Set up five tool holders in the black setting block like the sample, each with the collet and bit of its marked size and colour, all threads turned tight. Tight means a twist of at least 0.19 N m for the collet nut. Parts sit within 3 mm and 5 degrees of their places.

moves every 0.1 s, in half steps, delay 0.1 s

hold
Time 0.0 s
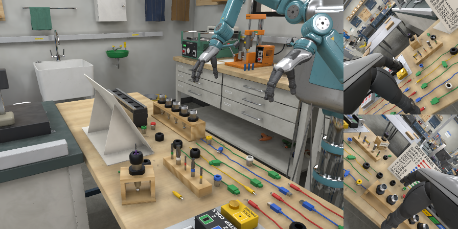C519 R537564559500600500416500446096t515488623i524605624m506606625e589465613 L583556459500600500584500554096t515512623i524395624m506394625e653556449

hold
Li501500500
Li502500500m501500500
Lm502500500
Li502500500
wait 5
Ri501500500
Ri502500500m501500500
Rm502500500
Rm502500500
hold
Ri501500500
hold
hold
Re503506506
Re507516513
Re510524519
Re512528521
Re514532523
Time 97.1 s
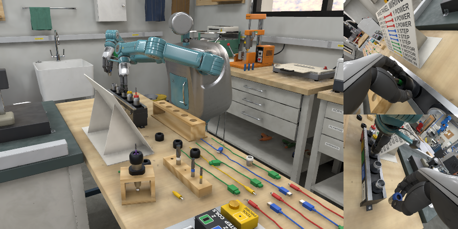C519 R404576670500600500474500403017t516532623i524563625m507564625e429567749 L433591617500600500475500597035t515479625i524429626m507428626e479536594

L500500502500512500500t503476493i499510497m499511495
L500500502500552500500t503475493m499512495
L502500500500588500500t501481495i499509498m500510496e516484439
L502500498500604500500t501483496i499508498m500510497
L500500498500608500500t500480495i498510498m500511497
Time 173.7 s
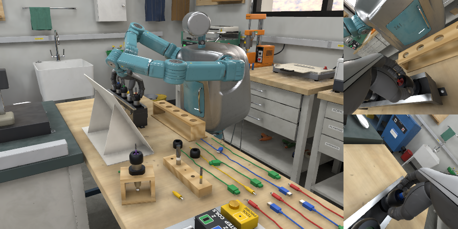C519 R423592636499600501430499571050t515514624i524579625m507579625e444522687 L454592580500600500442500419031t521476624i524429625m505430625e501553538

R500450500 L500502500500460500500t501500500i500499500m500499500
R500432500 L500502500500452500500t501501500
R500426500t500502500i500498500m500498500 L498502500500452500500t502501500i499498500m499499500e529498455
R502430496502494500500t500505500i500495500m500496500 L500500500500462500500t501502500i500497500m499499500
R511436489500486500500m500496500 L500496500502476500500t500505500i500494500m500495500
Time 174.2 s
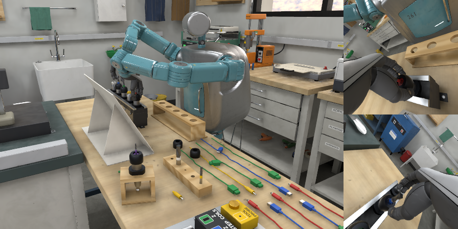C519 R423579637499600501430499571049t515514624i524578625m507579625e447518689 L454592580500600500471500404036t521479624i524428625m505428625e506554529

R531450471500474500500t500505500i500496500m500496500 L500474500502488500500t497508500i500492500m501493500
R551464451500464500500t500504500i500497500m500496500e518470480 L500448500t496506500i499495500
R566480426500454500500t500501500i500501500m499500500e516470459 L502430500t495503500m501497500
R569490410500448500500t500504500i500498500m500498500e511476447 L502428498500498500500t496496500i500502500m501502500
R566502400500444498500t500499500i500501500m500501500e506484436 L504438484500488500500t498494500i500505500m501505500
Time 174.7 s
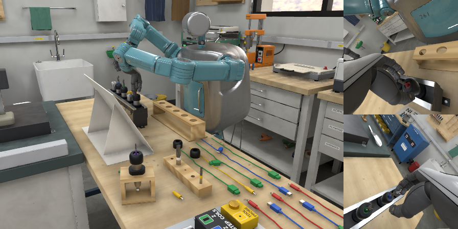C519 R433567626499600501413498550038t515520624i524573625m507573625e451511685 L454583581500600501482501402050t518486624i524420625m505421625e508549527

R559508395500444498500t500503500i500499500m500498500 L506454462498474500500t499494500
R551512388498446498500t500501500 L513468429500456500500i500505500m500504500
R543516386498446498500t500503500m500499500 L520478403500444500500t500499500i500501500m500501500e580488421
R536520383498444498500t500505499i500498500m500498500 L525486386500436500500t500496499i500502500m500502499e594490419
R530522384498444500500t500501500i500501500m500500501 L526492382500434500500t500501500i500499500m500501500e600496427
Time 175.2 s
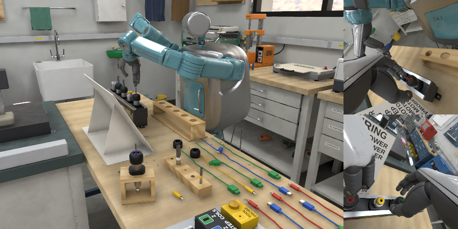C519 R448569598499600501400499502035t515523624i524572625m506572625e452509666 L457571567499600500512500401039t515480624i524426625m506427625e519543516

R524522384498444500500t500498500i500499500 L526500380500434500500t500497500i500502500m500502500e596502439
R516524381498444498500m500501500 L524506380500434500500t500501500i500501500m500500501e593502451
R508526380498444498500 L524514380500432500500t500498500e594506459
R502530382498444500500 L524518382500432500500t500501500m500499500e588508468
R495532383496446500500 L523528388500434500500e581512476
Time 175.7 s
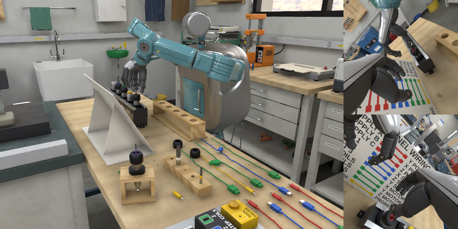C519 R454576564500600501415501448035t515522624i524571625m506572625e452519644 L464572532499600500572500431036t515478624i524427625m506428626e549544499

R489532390496448500500 L522536396500438500500e570512483
R487534412498456500500 L516544421500448500500
R486532436498468500500 L509546451498460500500
R489522467498482500500 L506532478498478500500
hold
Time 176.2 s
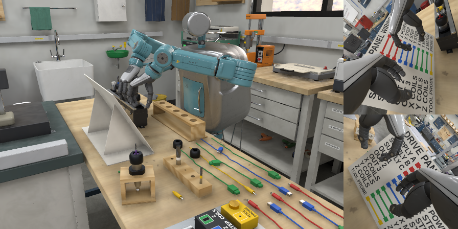C519 R452584541501600501441501419035t515522624i524571625m506572625e453532632 L469582511500600500596500472037t515479624i524427625m506427625e561547496

hold
R498500500498500502500
hold
hold
hold
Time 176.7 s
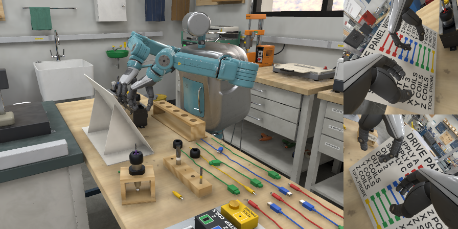C519 R452584540500600500442500418035t515522624i524571625m506572625e453532633 L469583511499600499596500473037t515479624i524427625m506427625e562547496

B499504500
B497512500
B495523500
B492533500
B490542500
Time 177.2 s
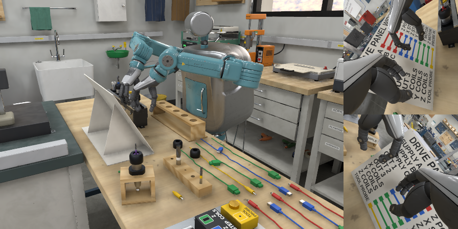C519 R458584534500600500442500418035t515522624i524571625m506572625e459532626 L475583504500600499596500473037t515479624i524427625m506427625e568547489

B489549500
B488554500
L500502498 B487559500
B486563500
B485564500
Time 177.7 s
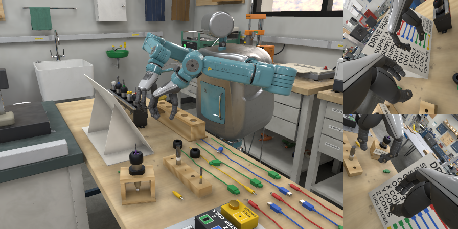C519 R477584513500600500442500418035t515522624i524571625m506572625e475532608 L494583483499600499596500473037t515479624i524427625m506427625e584547471

B485564500
B485563500
B486560500
B487555500
B489549500
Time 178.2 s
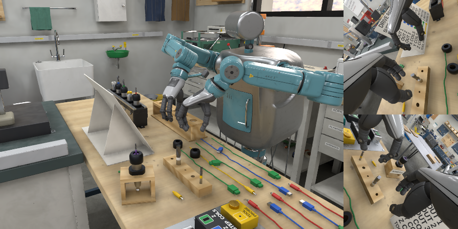C519 R503584484500600500442500418035t515522624i524571625m506572625e504532577 L521583454499600500596501473037t515479624i524427625m506427625e613547440

B491542500
B492534500
B494526500
B496516500
hold
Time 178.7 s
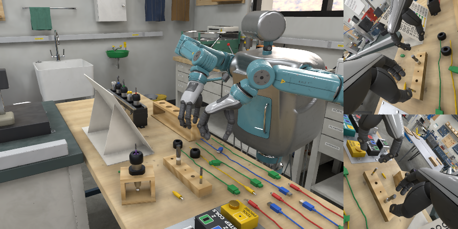C519 R515584471500600500442500419035t515522624i524571625m506572625e515532565 L532583442499600500596501473037t515479624i524427625m506427625e624547428

hold
hold
hold
hold
hold
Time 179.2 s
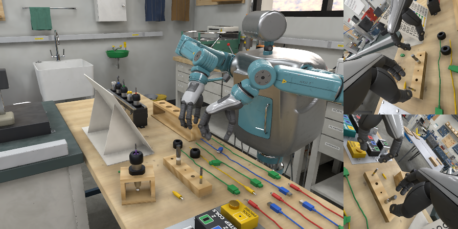C519 R515584471500600500442500419035t515522624i524571625m506572625e516532564 L532583442499600499596500473037t515479624i524427625m506427625e625547427

hold
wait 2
R487512493t500504500i500496500m500495500 L487516493t500495500i500505500m500505500
R473524487e495530491 L473536487t500490500i500510500m500510500
R460534480t500501500i500501500m500499500e491552487 L462554480t500497500i500501500m500501500
R456538478t500505499i500499500m500499499e492566483 L456558478500498500500i500501500m500501500
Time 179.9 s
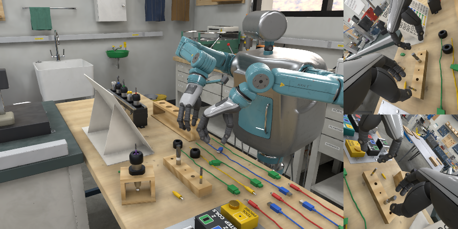C519 R511587470500600500442500419028t515525624i524568625m506568625e515538562 L529588440500600500596500473025t515473624i524433625m506433625e621550427

R462534480t500499500i500501500m500499500e496562483 L462552480t500497500i500504500m500503500
R469528485t500504500i500497500m500497500e499546486 L471540485t500498500i500503500m500503500
R483514490 L483522490500500500500t500495499i500503499m500503499
Lt500498500i500502500m500502500
Rt500498500i500500501m500501500 Lt500498500m500502500
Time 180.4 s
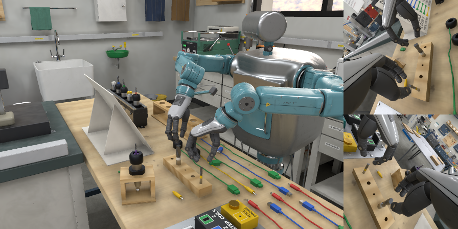C519 R504594466500600500442500419024t515528624i524567625m506566625e515547559 L521598436500600500596500473021t516471624i524435625m506435625e615553428

Lt500501501i500500501
Lt500499500i500501500
Lt500495499i500502499m500503499
Ri500500499 Lt500499500i500501500m500500501
Lm500499500
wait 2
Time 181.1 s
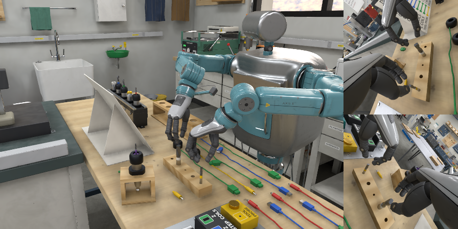C519 R504594465500600500442500419027t515526624i524567625m506567625e515547559 L521598436500600500596500473016t515468624i524437625m506437625e615553428

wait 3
R502520500500500498500 L500518502m500501500
R500538500 L500538502
R500546500 L500548500
R500546500 L500544500t500498500i500502500m500502500
R500544500 L500538500t500497500m500501500
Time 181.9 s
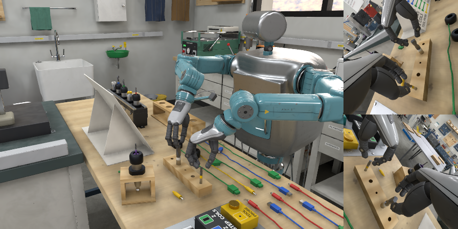C519 R504600465501600500442501419027t515526624i524567625m506567625e515551559 L521605436500600500596500473016t515469624i524437626m506437625e615556428

R500540500t500502500i500499500m500498500 L500532500t500495499i500503499m500501499
R500536500i499500500m500499500 L500520500t500496500i500505500m500504500
R502532500t501506499i500498500m500498499e500530502 Lt500496500i500505500
R500518500t500503500i500497500m500496500
Rt500503500 Lt500496500i500506500m500504500
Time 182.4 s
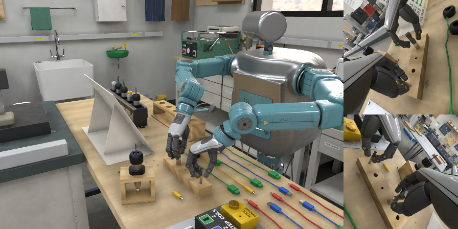C519 R504611465501600500442501418022t515529624i524566625m506565625e514558559 L521611436500600500596500473006t516463624i524443626m506442625e615559428

Ri500496501m500497501 Lt499496500i500505500m500504500
Rt500502500i500496500m500496500 Li500505500m500504500
Rt500502500i500495500m500495500 Lt499500500i499502499m501500500
Rt500503501i500494500m500495500 Lt501496499i499502499m500501499
Rm500495500 Lt501495498i499502499m500502499
